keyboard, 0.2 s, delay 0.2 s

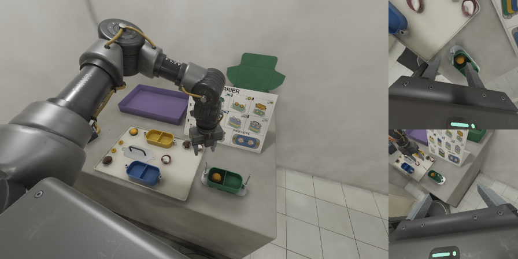R 447 283 133, -31 71 64, 90 0 43, 110. L 40 531 390, 0 100 0, 96 0 28, 58. Base. Camera 710, 0 73 69, 100 0 0

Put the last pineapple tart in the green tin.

L> a36 f10 w24 e7
